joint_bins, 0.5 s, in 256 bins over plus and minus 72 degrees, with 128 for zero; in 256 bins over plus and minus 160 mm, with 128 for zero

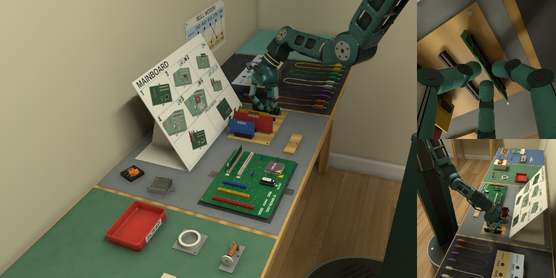R joints -5 20 68 37 -71 110, 513 100 36, 0 -1 -100, -37 -93 1, 16, tips 0 -16 152, 14 8 153, -14 8 153. Torso joints 811. Base. Camera -546 805 723, 77 -35 -54, -45 -89 -7

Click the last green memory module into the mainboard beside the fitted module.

128 128 127 128 129 127 0 128 136 125 118 122 122 138 122 122 128 128 128 128
